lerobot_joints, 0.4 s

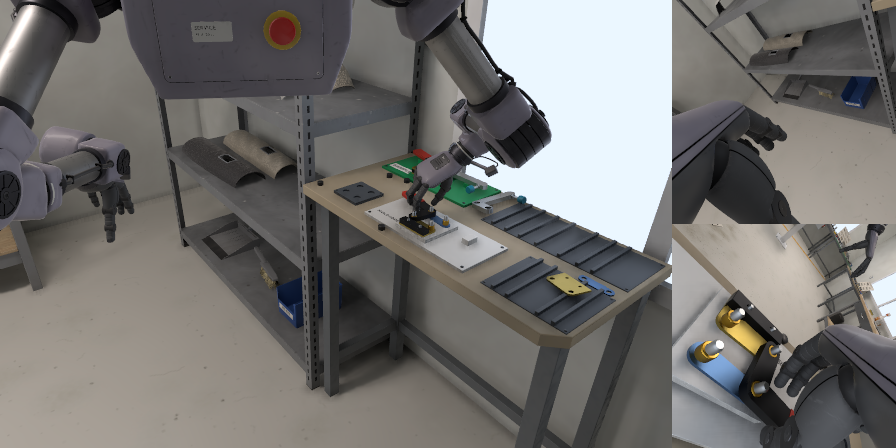R joints -7 41 90 85 -82 -120, 350 -394 35, 30 14 -94, -31 95 4, 38, tips 15 20 124, 23 73 125, 5 73 125, -11 41 64, -27 38 58. L joints -59 14 139 -2 -44 16, 180 300 116, 0 0 -100, -100 0 0, 96, tips 15 12 123, 26 -105 124, 5 -106 125, -16 -106 122, -40 -102 103. Torso joints 629. Base. Camera -783 -47 628, 87 -9 -49, -11 -99 0
{"right_j1.pos": -6.8, "right_j2.pos": 41.2, "right_j3.pos": 89.8, "right_j4.pos": 84.8, "right_j5.pos": -82.0, "right_j6.pos": -120.3, "right_grip.pos": 40, "right_thumb_x.pos": 15.0, "right_thumb_y.pos": 19.9, "right_thumb_z.pos": 123.9, "right_index_x.pos": 22.9, "right_index_y.pos": 73.2, "right_index_z.pos": 125.1, "right_middle_x.pos": 5.0, "right_middle_y.pos": 73.0, "right_middle_z.pos": 124.9, "right_ring_x.pos": -11.4, "right_ring_y.pos": 41.0, "right_ring_z.pos": 63.7, "right_little_x.pos": -27.1, "right_little_y.pos": 37.7, "right_little_z.pos": 58.3, "left_j1.pos": -59.2, "left_j2.pos": 14.0, "left_j3.pos": 139.5, "left_j4.pos": -2.3, "left_j5.pos": -43.6, "left_j6.pos": 15.7, "left_grip.pos": 100, "left_thumb_x.pos": 15.0, "left_thumb_y.pos": 12.0, "left_thumb_z.pos": 123.1, "left_index_x.pos": 25.9, "left_index_y.pos": -105.4, "left_index_z.pos": 124.4, "left_middle_x.pos": 5.0, "left_middle_y.pos": -106.2, "left_middle_z.pos": 125.3, "left_ring_x.pos": -16.1, "left_ring_y.pos": -106.3, "left_ring_z.pos": 121.7, "left_little_x.pos": -39.7, "left_little_y.pos": -102.0, "left_little_z.pos": 103.2, "t1.pos": 628.7, "forward.pos": 0.0, "left.pos": 0.0, "turn_left.pos": 0.0}

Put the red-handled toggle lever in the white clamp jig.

{"right_j1.pos": -5.2, "right_j2.pos": 42.9, "right_j3.pos": 93.2, "right_j4.pos": 84.6, "right_j5.pos": -86.8, "right_j6.pos": -112.7, "right_grip.pos": 40, "right_thumb_x.pos": 15.3, "right_thumb_y.pos": 20.0, "right_thumb_z.pos": 123.9, "right_index_x.pos": 23.1, "right_index_y.pos": 73.3, "right_index_z.pos": 125.1, "right_middle_x.pos": 5.0, "right_middle_y.pos": 73.1, "right_middle_z.pos": 124.9, "right_ring_x.pos": -11.4, "right_ring_y.pos": 40.0, "right_ring_z.pos": 65.7, "right_little_x.pos": -27.2, "right_little_y.pos": 37.1, "right_little_z.pos": 59.4, "left_j1.pos": -59.1, "left_j2.pos": 14.2, "left_j3.pos": 139.5, "left_j4.pos": -2.3, "left_j5.pos": -43.7, "left_j6.pos": 15.8, "left_grip.pos": 100, "left_thumb_x.pos": 15.0, "left_thumb_y.pos": 12.0, "left_thumb_z.pos": 123.1, "left_index_x.pos": 25.9, "left_index_y.pos": -105.4, "left_index_z.pos": 124.4, "left_middle_x.pos": 5.0, "left_middle_y.pos": -106.2, "left_middle_z.pos": 125.3, "left_ring_x.pos": -16.1, "left_ring_y.pos": -106.3, "left_ring_z.pos": 121.7, "left_little_x.pos": -39.7, "left_little_y.pos": -102.0, "left_little_z.pos": 103.2, "t1.pos": 628.7, "forward.pos": 0.1, "left.pos": 0.0, "turn_left.pos": 0.0}
